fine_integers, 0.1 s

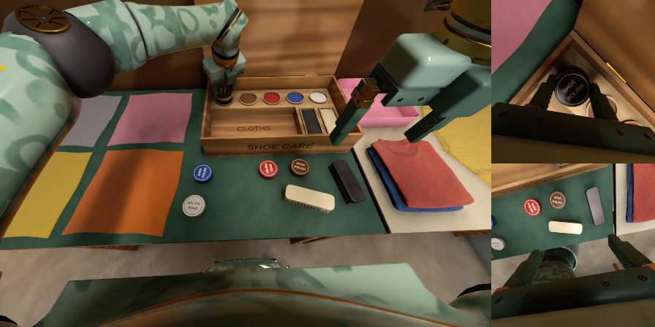R 356 -207 1007, 0 0 -100, 0 -100 0, 110. L 698 49 843, 26 16 -95, 50 -87 -1, 55. Base. Head -3 60. Camera 206 -3 1198, 50 -2 -87, -5 -100 0
35606,-20739,100714,-31408,5,12,11000,69764,4930,84316,-29196,-7738,-4536,5469,0,0,0,-464,10486

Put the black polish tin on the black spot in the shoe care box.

35589,-20738,100720,-31409,4,13,11000,69713,5018,83737,-29199,-7733,-4549,4678,0,14,0,-464,10475
